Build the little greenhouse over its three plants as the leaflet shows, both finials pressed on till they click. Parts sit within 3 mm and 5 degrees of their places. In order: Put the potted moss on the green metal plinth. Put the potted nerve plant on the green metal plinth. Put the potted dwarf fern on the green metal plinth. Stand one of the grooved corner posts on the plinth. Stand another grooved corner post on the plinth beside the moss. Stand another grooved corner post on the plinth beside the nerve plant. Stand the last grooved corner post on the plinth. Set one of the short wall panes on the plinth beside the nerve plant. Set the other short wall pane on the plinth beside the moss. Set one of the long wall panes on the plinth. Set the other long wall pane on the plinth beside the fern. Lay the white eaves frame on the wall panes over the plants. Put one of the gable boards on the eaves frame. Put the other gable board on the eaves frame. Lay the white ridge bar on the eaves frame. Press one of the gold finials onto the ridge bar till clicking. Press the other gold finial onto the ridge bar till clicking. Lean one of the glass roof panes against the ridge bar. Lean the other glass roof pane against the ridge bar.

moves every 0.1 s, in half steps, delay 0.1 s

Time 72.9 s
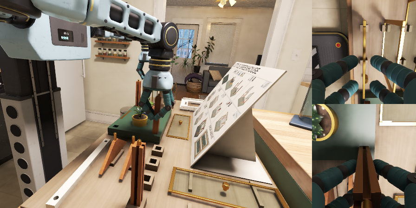C518 R507544364500600501597500478013t518487630i519516631m481507628r481493628e448477317 L495532476503600499597497477014t519515631i519485631m481485631r481515631e453474542

Ri501490496m500498499
Ri501490496
Ri501490496r500502499
hold
Rt500503499i501495498m500499499r500501499
Rt500501500i500500501m500500501r500501500
Rt500498500i500502500m500502500r500498500
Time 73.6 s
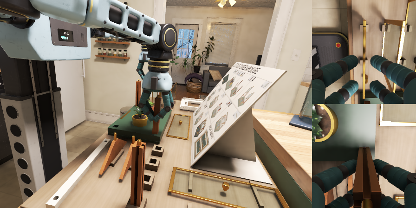C518 R507544364500600500597500478014t518487631i519517631m481507628r481493628e448477317 L495532476503600499597497477014t519515631i519485631m481485631r481515631e453474542

Rt500495500i500504500m500504500r500496500
Rt500493500i500506499m500509501r500491501
Ri500504500m500510502r500490502
Ri500501500m500509502r500491502
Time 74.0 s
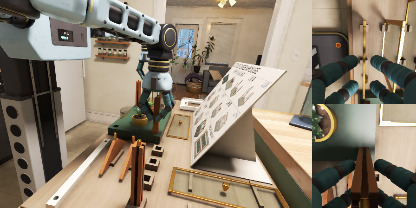C518 R507544364500600500597500478026t518480631i519522631m481514629r481486629e448477317 L495532476503600499597497477014t519515631i519485631m481485631r481515631e453474542

Ri500499500
R498486498m500504501r500496501
R498462498
R493444487500508500500t500499500i500501500m500502500r500497500
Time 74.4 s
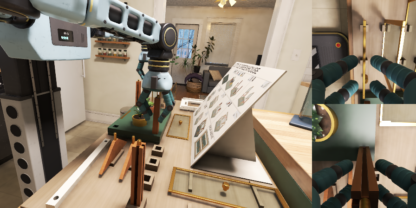C518 R508543364501600500597500478026t518479631i519521631m481520631r481480631e447476317 L495532476503600499597497477014t519515631i519485631m481485631r481515631e453474542

R486444470500522500500m500502500r500498500
R475448438500546500500
R465454403500572502500e438478448
R458452376500594502500e420476439
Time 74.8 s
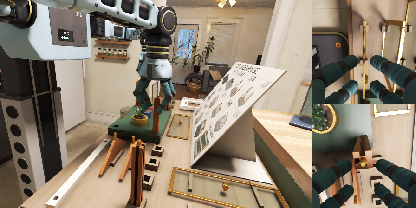C518 R505535359501600500593499464028t518478631i519522631m481522631r481478631e444473314 L495532476503600499597497477014t519515631i519485631m481485631r481515631e453474542

R456446360500610502500
R462442357500618502500
R474444354500622502500
R482462355500622502500
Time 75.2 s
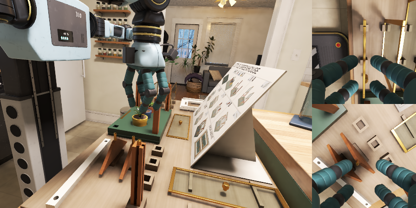C518 R499525334501600501549501413028t518478631i519522631m481522631r481478631e428469303 L494532476503600499597497477014t519515631i519485631m481485631r481515631e453474542

R484488354498618502500
R482512367498606502500
R481524390498584502500
R484522424498558500500
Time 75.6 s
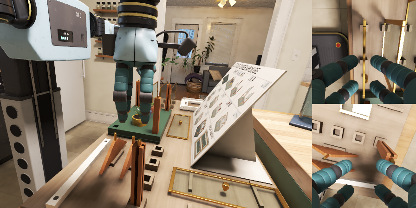C518 R496525312500600501491501400028t518478631i519522631m481522631r481478631e420470300 L495532476503600499597497477014t519515631i519485631m481485631r481515631e453474542

R489514459498532500500
hold
hold
hold
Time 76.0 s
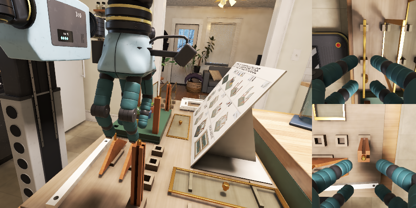C518 R495527307500600501477501403028t518478631i519522631m481522631r481478631e419471299 L494532476503600499597497477014t519515631i519485631m481485631r481515631e453474542

hold
R500524500
R500546500498502500500
R500560502
R500556502t500505500i500494500m500494500r500505500e505510503
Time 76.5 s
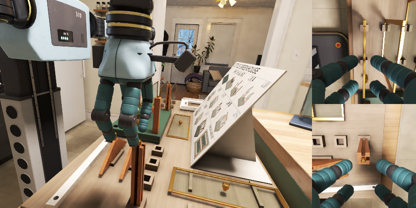C518 R495530307500600500477500403028t518478631i519522631m481522631r481478631e419472299 L494532476503600499597497477014t519515631i519485631m481485631r481515631e453474542

R498538502t500502499i500496499m500496499r500503499e505506503
R498520500500500498500t500510497i500484495m500484495r500516495e502500502
Rt500504500i500495500m500496500r500504500
Rt500502501m500498501
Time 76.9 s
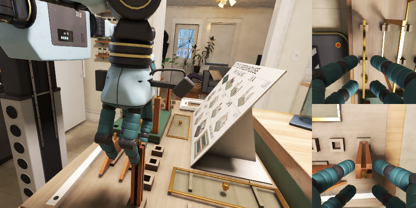C518 R495537307499600500476500403018t518483630i519516630m481516630r481484630e420473300 L494532476503600499597497477014t519515631i519485631m481485631r481515631e453474542

Rt500496501i500504501m500500502r500499502
Rt500503499i500494498m500496499r500504499
Rt500514494i500478490m500480490r500520491
Rt500524489i500466481m500469481r500531482
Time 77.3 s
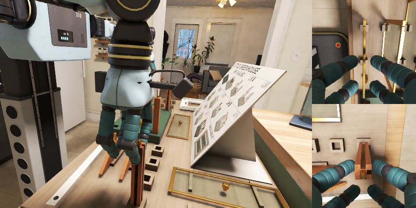C518 R496537307500600500476500403015t518484630i519515630m481511630r481489629e420473300 L494532476503600499597497477014t519515631i519485631m481485631r481515631e453474542

Rt500524487i500466478m500472480r500528481
R498494500t500523489i500466479m500475483r500525483
R498474500t500522489i500467480r500524484
R496452503500498500500m500476484
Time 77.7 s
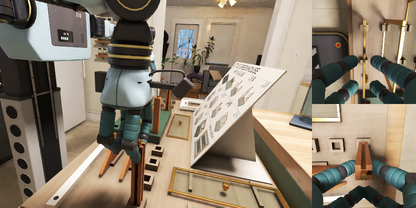C518 R496537307500600500476500403011t518486629i519513630m481505627r481495627e420473299 L494532476503600499597497477014t519515631i519485631m481485631r481515631e453474542

R491440516500488500500i500468480
R483436536500474500500
R469436568500450500500t500521490m500477485r500523485
R459432596498430500500
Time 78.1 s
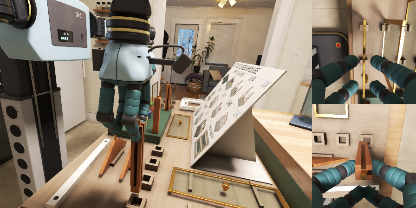C518 R494527312501600500488500401011t518486629i519513630m481505627r481495627e418471299 L494532476503600499597497477014t519515631i519485631m481485631r481515631e453474542

R450430621498414500500
R449432635498406500500
R450452643498402502500e520478508
R455478648498400502500
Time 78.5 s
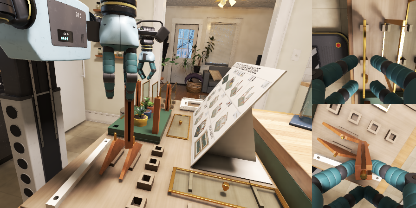C518 R486516332502600498536498407011t518486629i519513630m481505627r481495627e417468299 L494532476503600499597497477014t519515631i519485631m481485631r481515631e453474542

R456514650500400502500
R455540648500400500500
R450556643500402500500
R451558635502406500500
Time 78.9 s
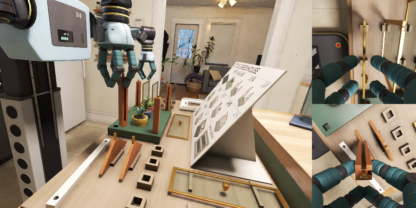C518 R480520356503600497580496440011t518486629i519513630m481505627r481495627e425467302 L495532476503600499597497477014t519515631i519485631m481485631r481515631e454474542

R454552612502422500500
R463542585502438502500i500468481e546508523
R476526552502462500500t500520490
hold
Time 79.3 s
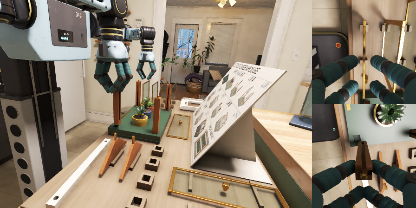C518 R474527370503600498596497471011t518486629i519513630m481505627r481495627e432469305 L495532476503600499597497477014t519515631i519485631m481485631r481515631e453474542

hold
hold
hold
R496502501
R494504501
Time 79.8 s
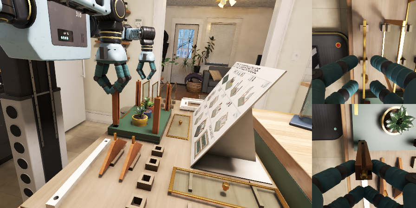C518 R474528372503600499597497477011t518486629i519513630m481505627r481495627e434469306 L494532476503600499597497477014t519515631i519485631m481485631r481515631e453474542

R494506501
R496506501
R498510500
R498514500
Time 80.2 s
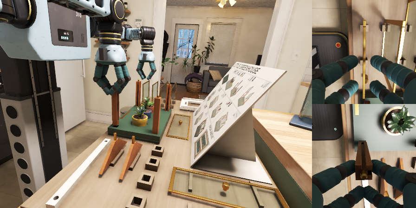C518 R473529373503600499597497477011t518486629i519513630m481505627r481495627e434469306 L494532476503600499597497477014t519515631i519485631m481485631r481515631e453474542

R498520498
R498522498
R498522498502500502500
R500518498
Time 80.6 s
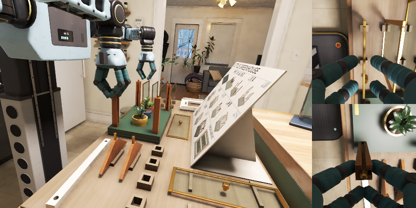C518 R473532373503600499597497476011t518486629i519513630m481505627r481495627e434470306 L495532476503600499597497477014t519515631i519485631m481485631r481515631e453474542

R500512498
hold
R498502500
hold
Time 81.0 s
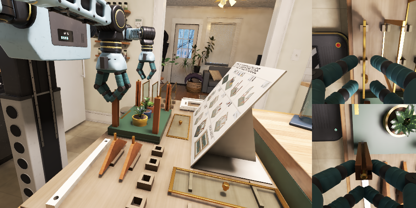C518 R473535372502600500597498476011t518486629i519513630m481505627r481495627e434472306 L495532476503600499597497477014t519515631i519485631m481485631r481515631e453474542

hold
Rt500510496i500483492m500488494r500512494 L500518500501500504500
Rt501500500i500501500m500501500r500501500 L500536500502500508500
Rt500498500i500502500m500502500r500498500 L500548500
R498496498t500496500i500504500m500504500r500496500 L500546500t500494500i500505500m500505500r500495500
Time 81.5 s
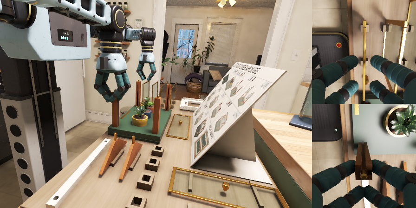C518 R473535373502600500597498476013t519485630i519514630m481506628r481494628e434472306 L495534476501600499597498477014t519515631i519485631m481485631r481515631e454474542

R496474499 L498532500
R496450499498502500500 Lt500494500i500505500m500506500r500495500
R496442499498520500500i500502500m500507501r500493501 Lt500494500i500506500m500506500r500495500
R497448496496542501500t500494501i500507501m500513503r500487503 Lt500494500i500505500m500505500r500495500
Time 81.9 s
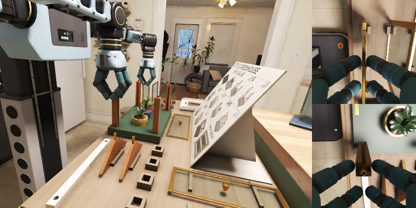C518 R473530372502600500597498476020t519481630i519518630m481510628r481490628e434470306 L495541476500600500597500477003t519509632i519490631m481490631r481511631e455476541

R496456493495574503500i500508501m500514503r500486503e506472507 Lt500499499i500503500m500501500r500495500
R497460486493598506500t500494501m500511502r500489502 Lt500496498i500503498m500503498r500499499
R496462482491616508500t500492501i500509500m500512501r500488501 Lt500487494i500518491m500518491r500485492
R497464476492624510500t500494500i500506500m500508500r500493500 Lt500479488i500530481m500531481r500473482
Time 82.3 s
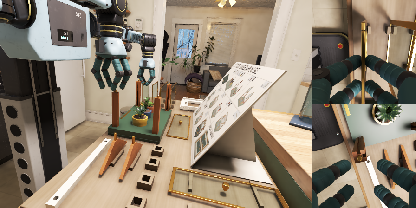C518 R473523371500600497580498440034t519475631i519525631m481523631r481476631e434466307 L495541476500600500597500477000t519508632i519491632m481491632r481508631e455476541

R496466472494626511500t500489500i500511500m500512500r500488500 Lt500474483i500537472m500537472r500465474
R495470468496626511500t500495500i500505500m500506500r500494500 Li500536473m500536473r500466475
R495472466497626513500t500489500i500512500m500512500r500488500e480488490 Lt500475484r500467476
R494476462499626513500t500495500i500506500m500506500r500494500e470490486 L498494498
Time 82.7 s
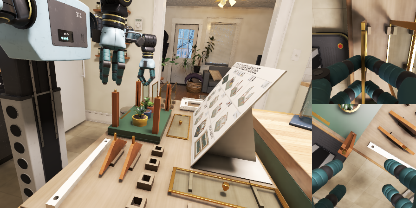C518 R472518367491600497522499402052t519465631i519534631m481534631r481466631e432464306 L495541476500600500597500477000t519506631i519493631m481493631r481506630e455476541

R494480460500624512500t500488500i500513500m500513500r500487500e459494478 L498472498
R495484458504624509500t500495500i500505500m500505500r500494500 L497448496
R493486457506622509500t500488500i500513500m500513500r500487500 L497430484500506500500
R493490455508622509500t500495500i500506500m500506500r500494500 L493424467500518500500
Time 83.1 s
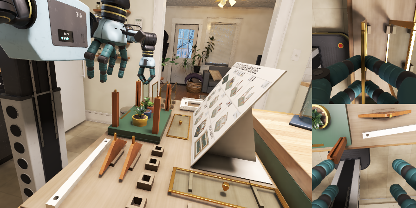C518 R472514361485599507454499411073t519455631i519544631m481544631r481455631e424464302 L495536476500600499597500477000t519506631i519493631m481493631r481506630e455475541

R493492455508620509500t500488500i500513500m500513500r500487500 L489412437500534500500
R495494454509620506500t500495500i500506500m500506500r500494500 L485402411502550502500e580464451
R494496454511618504500t500488501i500515500m500515500r500485500 L479390392502560502500
R493496455511618502500t500489500 L476384385502564502500
